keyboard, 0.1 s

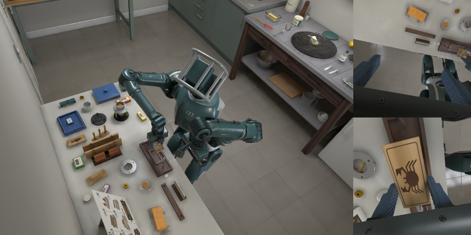R -4 1273 860, 0 100 0, 86 0 50, 52. L 137 899 542, 0 100 0, -50 0 87, 110. Base. Camera 1449, 7 76 64, 100 -9 0

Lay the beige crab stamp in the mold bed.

R> f9 x12
